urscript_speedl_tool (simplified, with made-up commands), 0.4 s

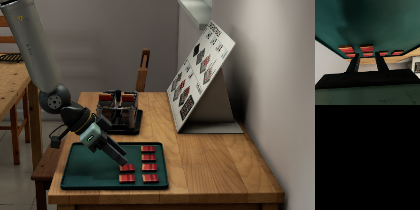R -82 522 1154, 70 71 9, -13 0 99, 41. Base. Camera 564, 1 31 95, 100 -2 0

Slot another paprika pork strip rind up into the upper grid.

speedl(in_tool([0.009, 0.000, 0.009, 0.00, 0.00, 0.01]), a=5)
rq_move(161)
set_base([0.000, 0.000, 0.000])
